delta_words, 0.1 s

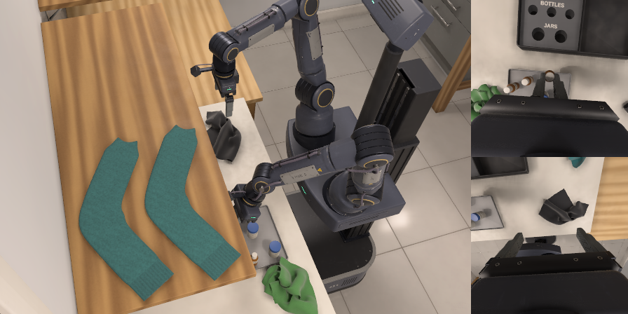R -2 1179 1049, 0 100 0, -30 0 95, 110. L 32 1346 700, -39 91 -12, -30 0 95, 16. Base. Camera 1466, 3 82 57, 100 -3 0

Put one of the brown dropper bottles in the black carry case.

R right 0 L left 41 up 1 near 2 tipaway 0 close 16 B500500500
